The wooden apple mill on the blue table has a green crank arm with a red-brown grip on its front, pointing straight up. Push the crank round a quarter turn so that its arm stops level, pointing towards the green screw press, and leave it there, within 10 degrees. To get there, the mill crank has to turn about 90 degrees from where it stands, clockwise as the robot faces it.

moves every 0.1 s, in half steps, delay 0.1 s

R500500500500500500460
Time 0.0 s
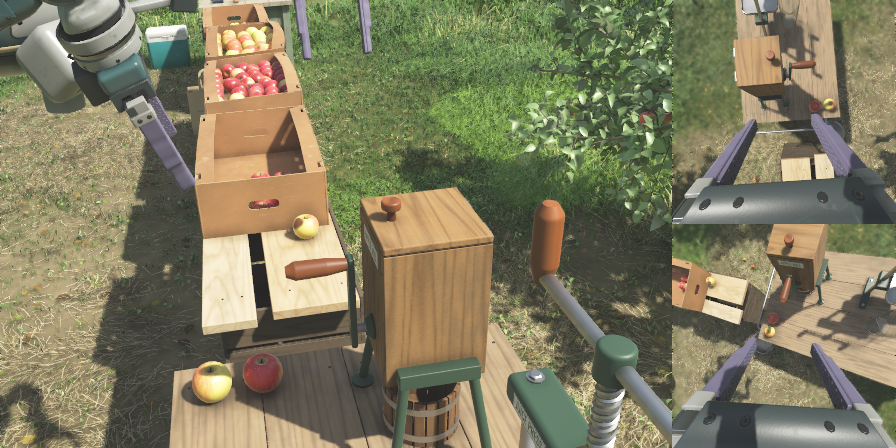C528 R452572417519590539536530412080e389537382 L495568501508593463402501482080e454529562

R509504514499502498460
R521510533496504495460
R536518556493506492460
R548522573492506488460
R554528584492506488460
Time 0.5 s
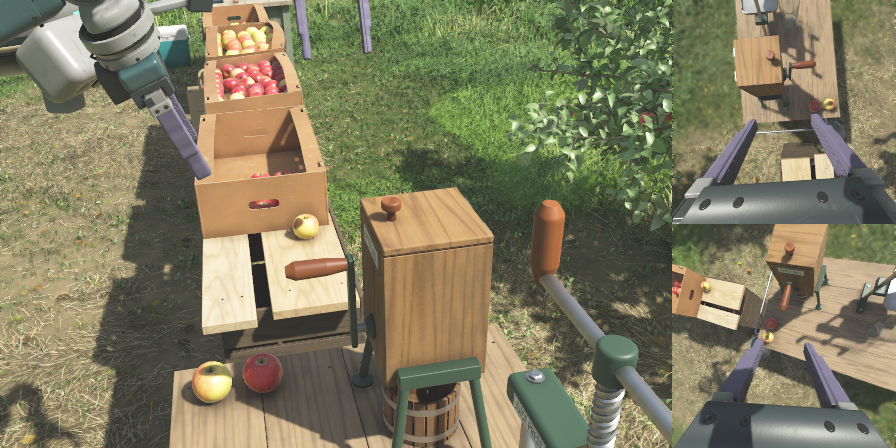C528 R460576429526590534535524409045e395538386 L495568501508593463402501482080e454529562

R555534588491508486460
R555538588491510486460
R555542588491510486500
R554548584491510486500
R552554580489510485500
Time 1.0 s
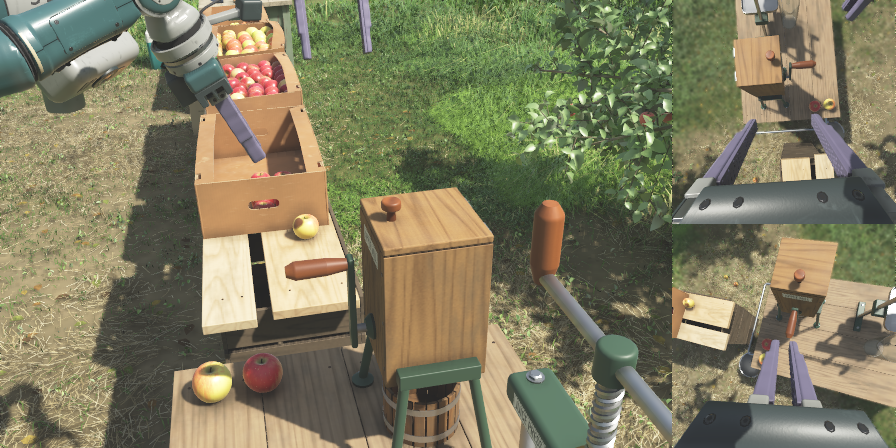C528 R472586449537589525530514406004e407543400 L495568501508593463402501482080e454529562

R549558570488510483500
R544562560488510483500
R535562544491508484500
R525554526491508486500
R514538510493506492500
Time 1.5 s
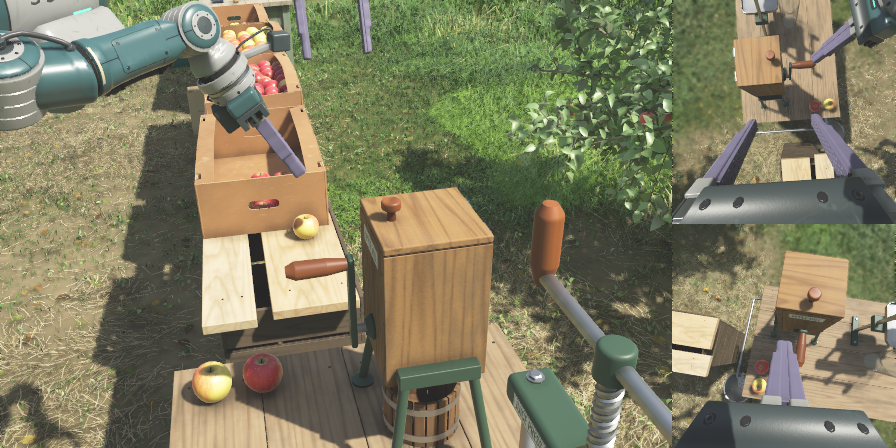C528 R482601463551585513523501403000e412549415 L495568501508593463402501482080e454529562

R504518501
R501506497499500498500
R499502498
hold
L500502500
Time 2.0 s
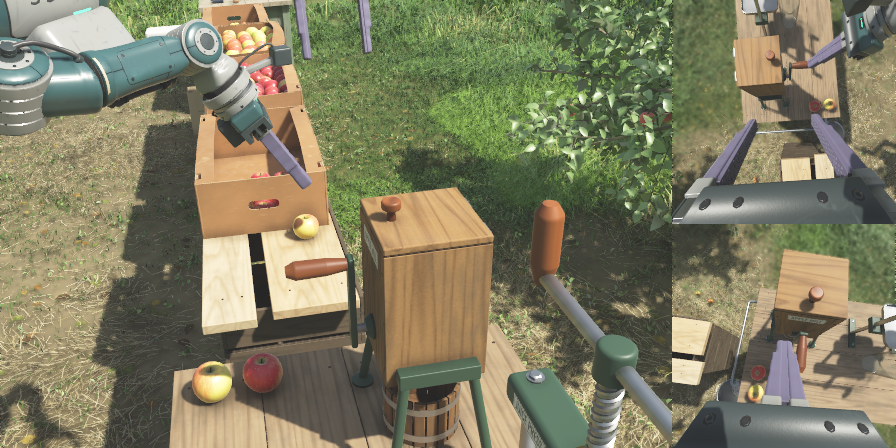C528 R482602463552585512523500403000e412550417 L495568501508593463402501482080e454529562

R500508500e500510500 L500510500e500508500
R500522500e500526500 L500522500e500522500
R500538500e500540500 L500538500e500538500
R500550500e498548501 L500550500e500548500
R500558500e499550503 L500556500e498552501
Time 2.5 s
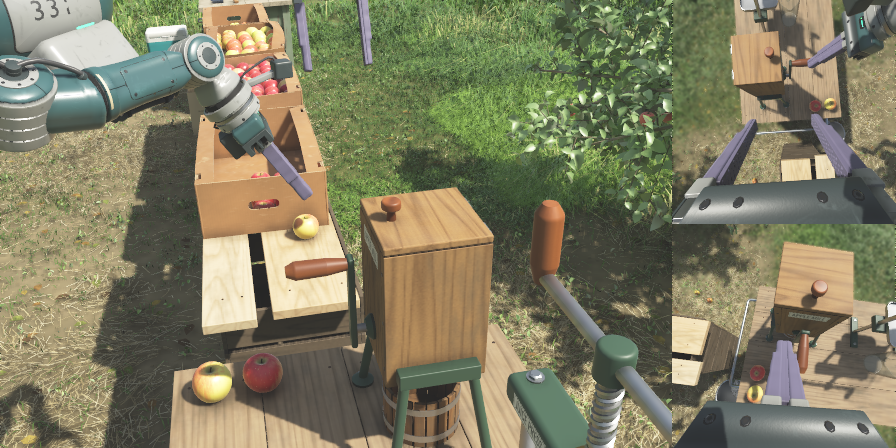C528 R483611463552585512523500403000e412557417 L495577501508593463402501482080e454535562

R500554500e499550503 L500554500e498550501
R500550500e498548501 L500550500e500548500
R500544500e500544500 L500544500e500544500
R500540500e500542500 L500540500e500542500
R502540499e500542500 L500540500e500542500
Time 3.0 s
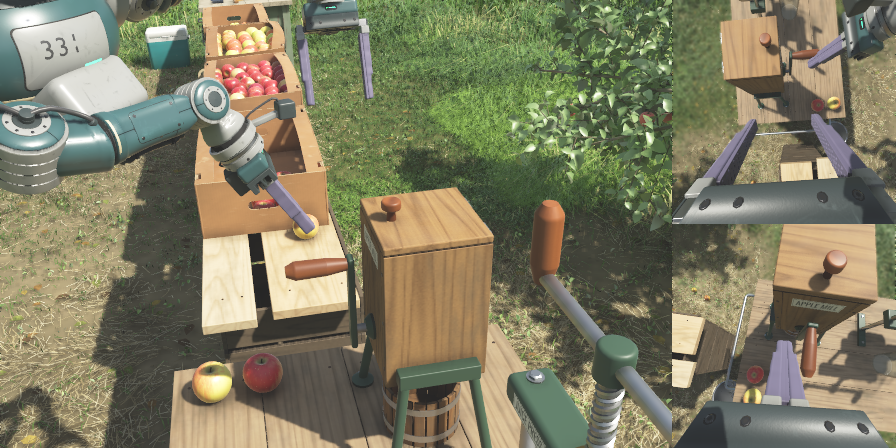C528 R482622463552585512523500403000e412569417 L495588501508593463402501482080e454547562

R500542500e500542500 L500540500e500542500
R500542500e499542498 L500542500e500542500
R500534500e501540497 L500536500e502540499
R499522498e503530497 L500522500e502530499
L500508500
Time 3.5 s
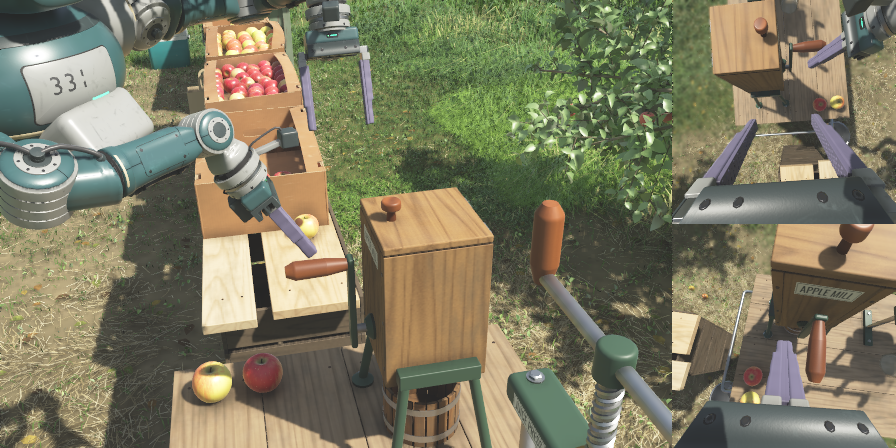C528 R482631463552585512523500403000e412579417 L495597501508593463402501482080e454557562

hold
hold
hold
hold
R502502485500504500500
R504502465500508500500
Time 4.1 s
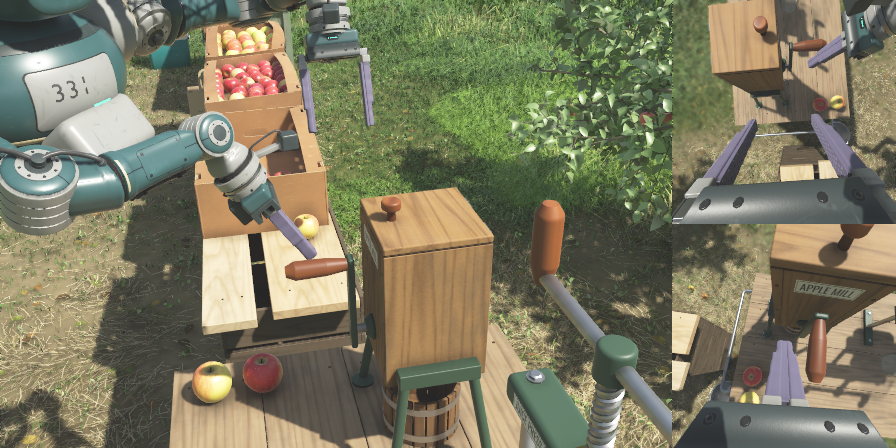C528 R483631462552585512522500402000e412580416 L495597501508593463402501482080e454558562

R508498445500510500500
R509496436500512500500
R512502425500514500500
R512510417500514500500
R513522414500514500500
